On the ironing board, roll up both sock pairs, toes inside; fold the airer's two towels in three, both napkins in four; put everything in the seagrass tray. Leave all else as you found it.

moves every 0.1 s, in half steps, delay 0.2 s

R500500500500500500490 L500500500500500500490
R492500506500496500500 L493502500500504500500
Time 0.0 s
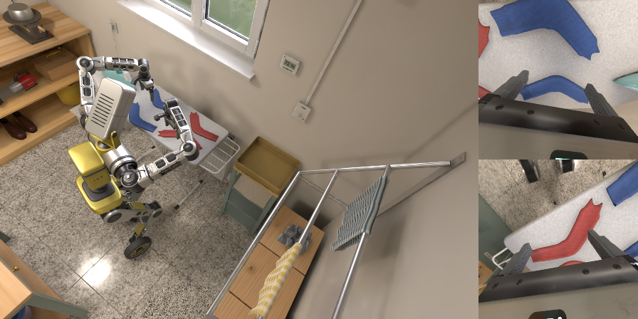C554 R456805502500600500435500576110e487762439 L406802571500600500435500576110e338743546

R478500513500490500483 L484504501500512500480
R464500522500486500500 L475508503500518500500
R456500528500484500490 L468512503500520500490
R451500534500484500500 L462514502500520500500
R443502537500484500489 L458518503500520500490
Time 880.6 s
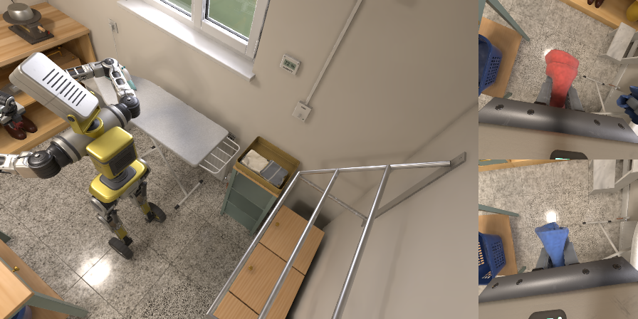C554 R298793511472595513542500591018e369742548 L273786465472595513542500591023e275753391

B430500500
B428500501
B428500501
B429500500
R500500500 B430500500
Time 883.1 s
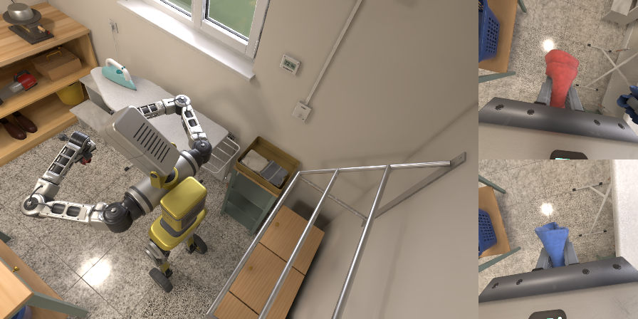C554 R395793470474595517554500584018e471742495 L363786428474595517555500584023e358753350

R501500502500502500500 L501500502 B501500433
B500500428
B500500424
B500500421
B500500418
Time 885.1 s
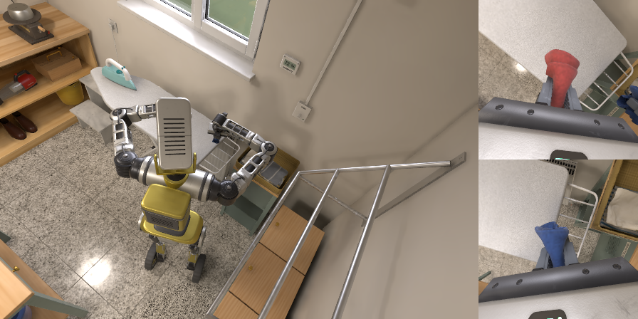C554 R524793491504595531599500488018e580742434 L473786501504595531599500489020e400753470

B500500467
B500500474
B500500482
R498500501500500500500 L497500500 B500500490
B502500494
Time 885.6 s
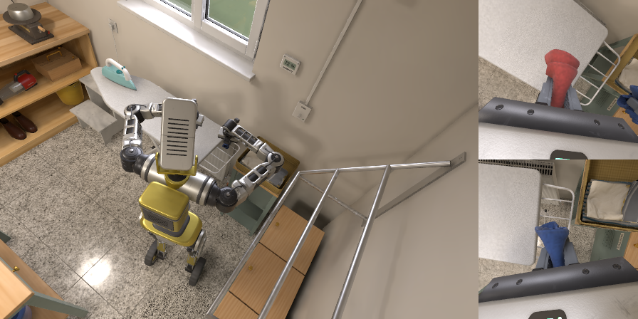C554 R538793484508595530597500476018e587742419 L488786500507595530597500476020e414753480

B508500488
L501500502 B518499473
B529499457
R506502501 L507502503 B538498444
B544498435
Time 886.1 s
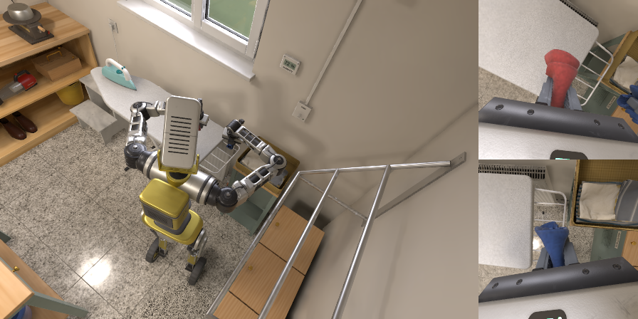C554 R547793484510595530595500470018e591742417 L497786503510595530595500470020e421753487

L503500500 B547497429
B547497428
L502500499 B545497431
B540497439
B533498450
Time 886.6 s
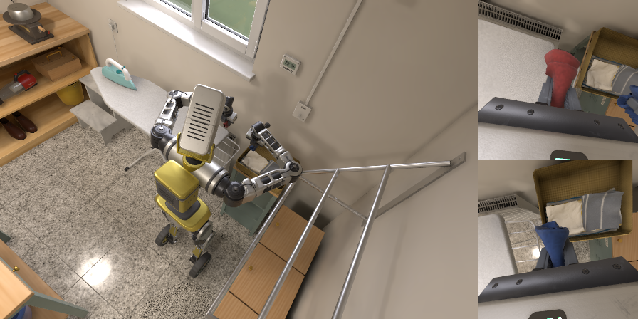C554 R583793484516595526585500447018e608742408 L540786515516595526585500447020e460753517

L497498500 B524499463
B513500479
R496498501
L494498499
hold
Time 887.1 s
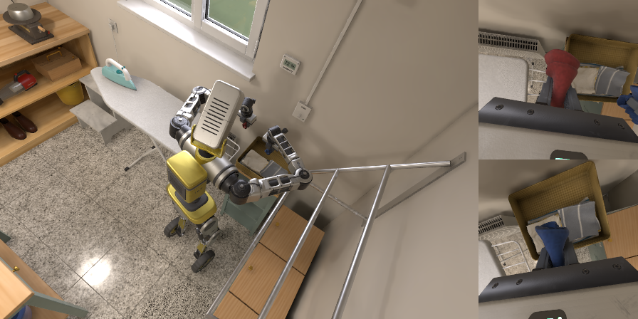C554 R603794480520595524577500436018e619742400 L565786517520595524577500436020e490753532

hold
hold
hold
hold
hold
hold
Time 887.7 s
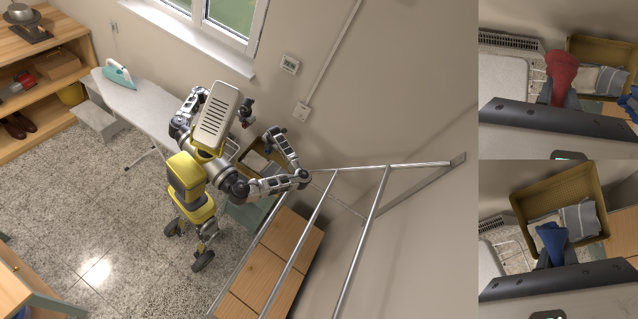C554 R602793480520595524577500436018e618742400 L564786517520595524577500436020e490753532

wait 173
R501504509
R504508519500498500500
R507512527500496500500
R507514531
R510518535502498499500
R512520538502496499500
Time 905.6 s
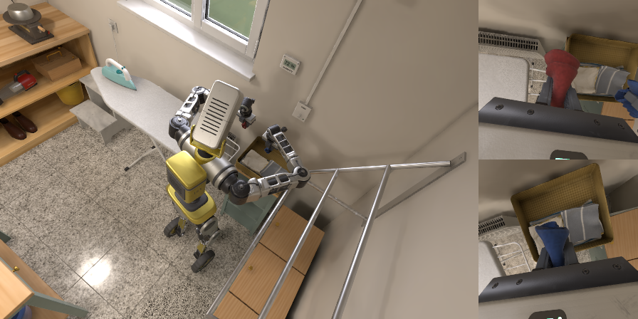C554 R603795485519595524578500437018e617742403 L564786517520595524577500436020e490753532

R516524540
R517528542502498499500
R519530541502496499500
R523532540
R525536539500498500500
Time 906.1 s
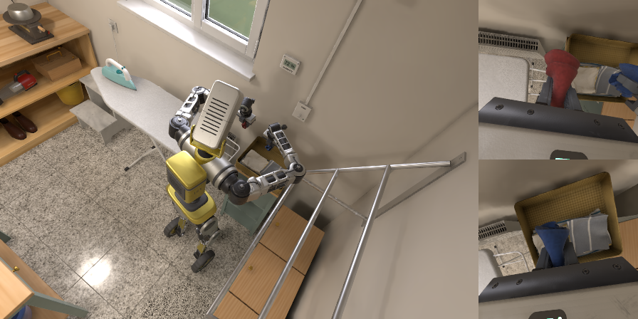C554 R607801495519595525580500439018e614746411 L564786517520595524577500436020e490753532

R526540538502498499500
R526542533502496499500
R528544529
R527548525500498500500
R528550522502498499500
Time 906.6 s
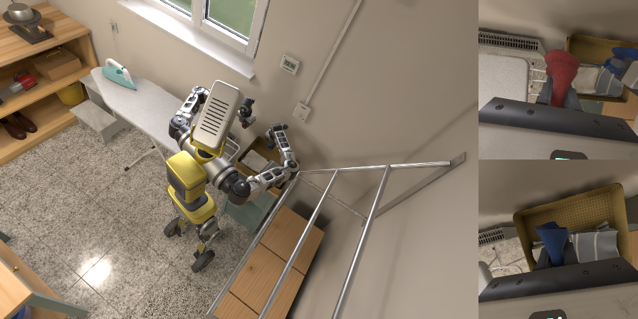C554 R614812505519595526582500442018e610752418 L564786517520595524577500436020e490753532

R526550516
R525550512
R522550507
R519548503
R518544502500500500500
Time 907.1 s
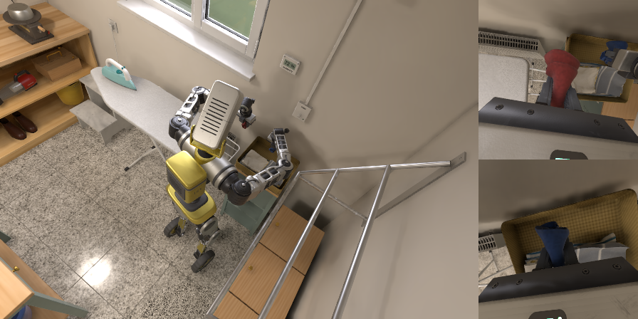C554 R621825510519595527582500443018e605759424 L564786517520595524577500436020e490753532

R516542499
R513540498
R512536496
R507530495
R507524495
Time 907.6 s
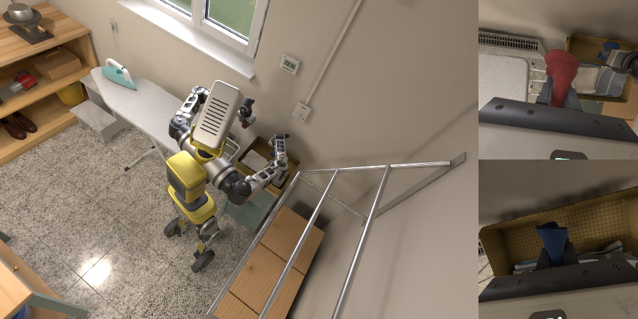C554 R625837510518595527582500443018e601765426 L564786517520595524577500436020e490753532

R505514497
hold
hold
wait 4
R502504499
R503512498
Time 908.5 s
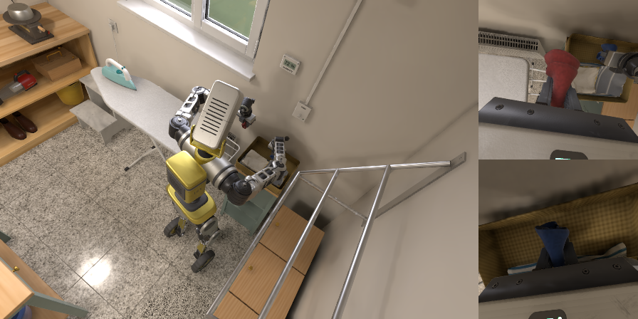C554 R626841509519595527582500443018e600768427 L564786517520595524577500436020e490753532

R507522495502500499500
R508526494
R511528492
R508528494502500499500
R507522495
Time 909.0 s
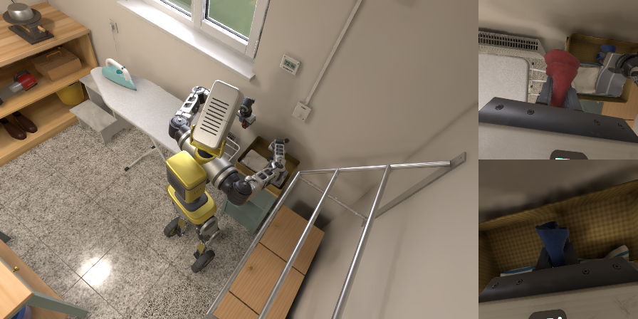C554 R628846508519594527582500443018e599770427 L564786517520595524577500436020e490753532

R505516497
R503508498
hold
hold
hold
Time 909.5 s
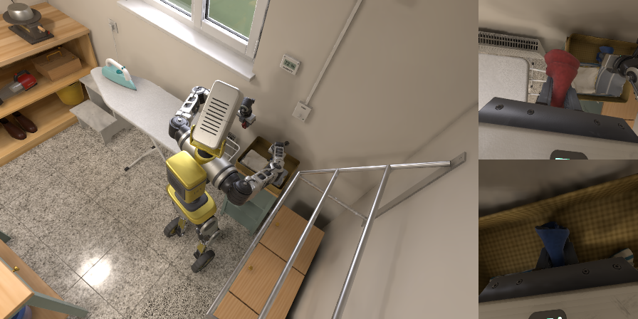C554 R629850507520594528582500443018e597773427 L564786517520595524577500436020e490753532

hold
hold
R500500500500500500506
hold
hold
R500500500500500500497
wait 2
R500500500500500500510
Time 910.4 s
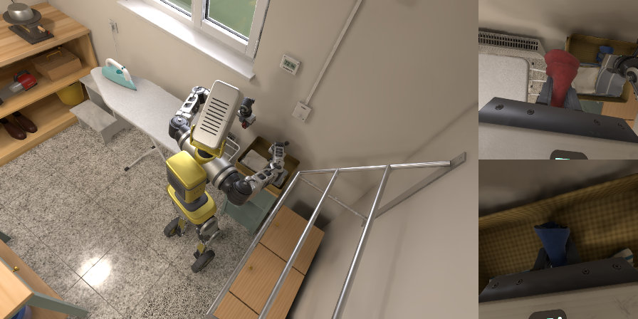C554 R629850507520594528582500443024e597773427 L564786517520595524577500436020e490753532

hold
hold
R498500501
hold
hold
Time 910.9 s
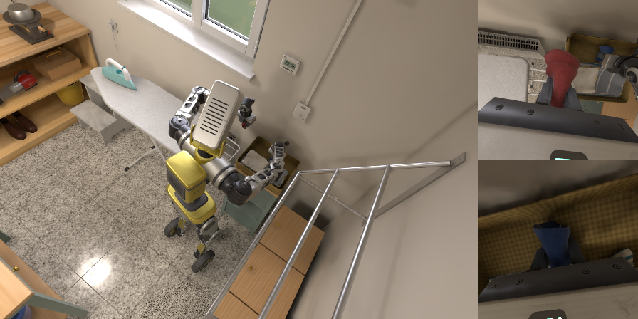C554 R629850507520594528582500443032e597773427 L564786517520595524577500436020e490753532

hold
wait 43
R500500500500500500510
hold
hold
hold
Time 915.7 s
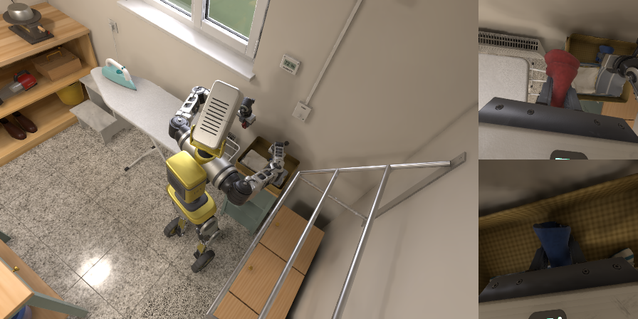C554 R629850507520594528582500443043e597773427 L564786517520595524577500436020e490753532

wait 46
R500500500500500500510
R498500501
hold
hold
hold
hold
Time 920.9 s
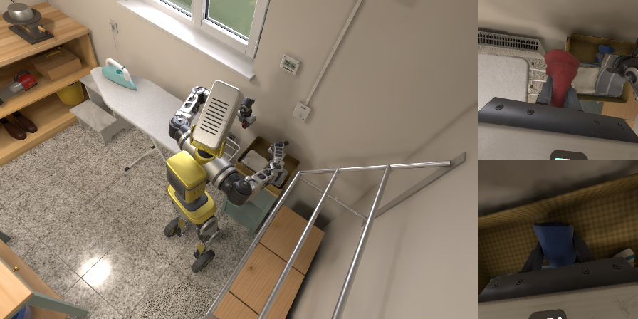C554 R629850507520594528582500443052e597773427 L564786517520595524577500436020e490753532

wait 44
R500500500500500500508
hold
hold
hold
R498500501500500500506
hold
hold
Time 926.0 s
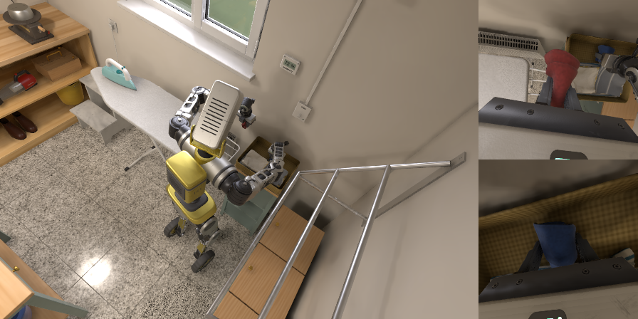C554 R629850507520594528582500443060e597773427 L564786517520595524577500436020e490753532

hold
hold
hold
hold
hold
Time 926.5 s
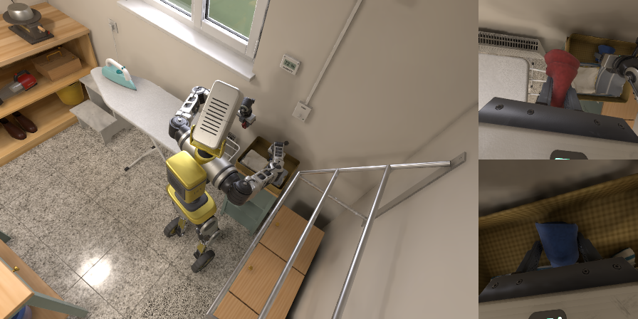C554 R628850507520594528582500443066e597773427 L564786517520595524577500436020e490753532

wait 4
R500500500500500500512
R502498499500500500518
R502490499
R500484497
R498488497
R499496498
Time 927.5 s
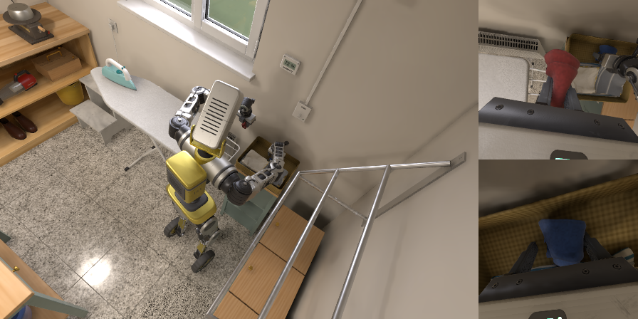C554 R629849507520594528582500443084e598773427 L564786517520595524577500436020e490753532

hold
hold
R498500501
hold
hold
hold
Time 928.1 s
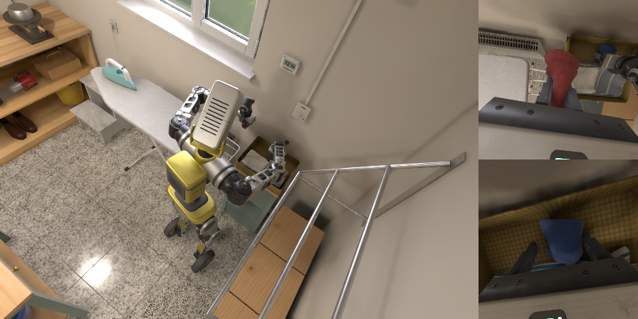C554 R628847507520594528582500443084e599772426 L564786517520595524577500436020e490753532

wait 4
R500498500
R500490500
R501480502
R501470502
R498464501498500501500
R497460502
R493458505498500501500
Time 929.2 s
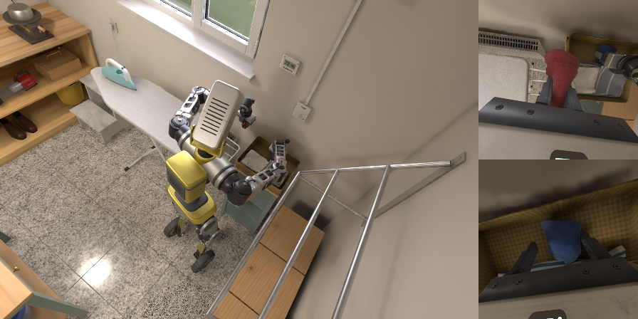C554 R628844507520594528582500443084e601770425 L564786517520595524577500436020e490753532

R489458508
R485458510498502501500
R482454510
R480450509
R477448506
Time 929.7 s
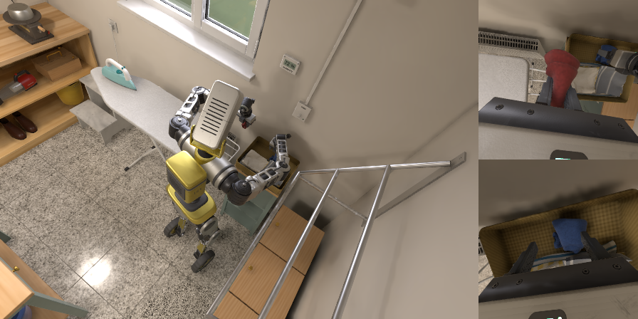C554 R626833508519594527582500443084e603764425 L564786517520595524577500436020e490753532

R474446501
R472444495
R471442491
R469444483501502502500
R468446476
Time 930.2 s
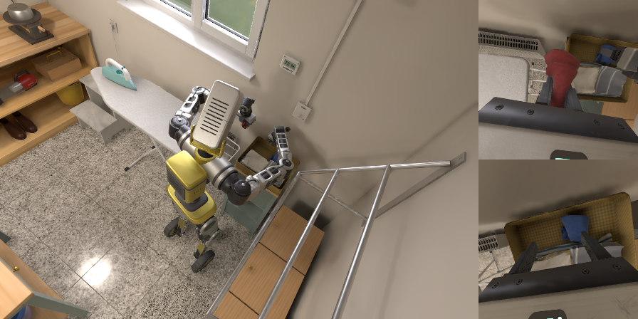C554 R620819509519595526582499443084e606756423 L564786517520595524577500436020e490753532

R468450469
R469452463
R471458455
R473460451
R476466448498502501500e519474460
